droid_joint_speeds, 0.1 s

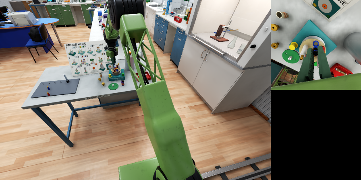R joints -10 45 79 0 56 -42, 976 159 126, 0 0 -100, 79 -62 0, 12. Torso joints 633. Base. Camera 20 176 679, 71 -16 -69, -22 -97 0

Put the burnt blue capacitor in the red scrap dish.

[0.05, -0.11, -0.06, 0.00, 0.18, -0.05, 0.91, 0.000, 0.000, 0.000, 0.00]
